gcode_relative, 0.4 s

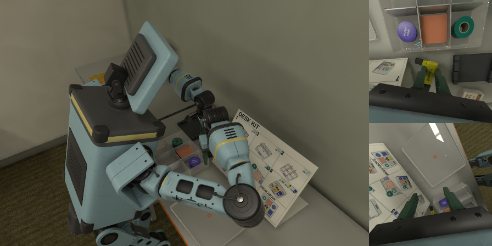R 327 -262 235, -1 0 -100, -94 34 1, 63. L 447 -14 115, -3 1 -100, 30 95 0, 23. Base. Camera -100 -811 1012, 37 67 -65, 85 -53 -6

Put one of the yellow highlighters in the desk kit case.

T2 G91 G1 X-96.8 Y15.8 Z-4.4 A0.6 B1.8 C7.5 S0.1
